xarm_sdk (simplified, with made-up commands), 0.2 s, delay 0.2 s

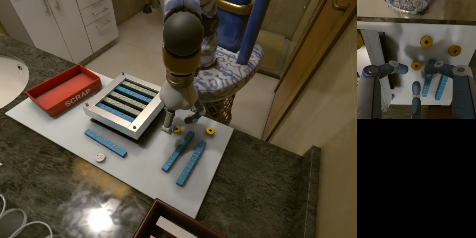R 450 201 51, 1 0 -100, 27 96 1, 37, tips 0 -27 133, 23 13 133, -23 13 132. Camera 722 414 481, -51 -39 -77, -65 76 4
arm.set_servo_cartesian([449.7, 201.4, 51.1, 179.7, 0.6, 164.4])
arm.set_gripper_position(223)
arm.move_thumb(0.0, -27.0, 132.9)
arm.move_index(23.1, 13.0, 132.7)
arm.move_middle(-23.0, 13.0, 132.2)

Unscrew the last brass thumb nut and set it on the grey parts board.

arm.set_servo_cartesian([444.2, 191.1, 87.6, 179.5, 0.4, 123.0])
arm.set_gripper_position(224)
arm.move_thumb(0.0, -26.9, 132.9)
arm.move_index(23.8, 13.0, 132.6)
arm.move_middle(-23.1, 12.6, 132.0)
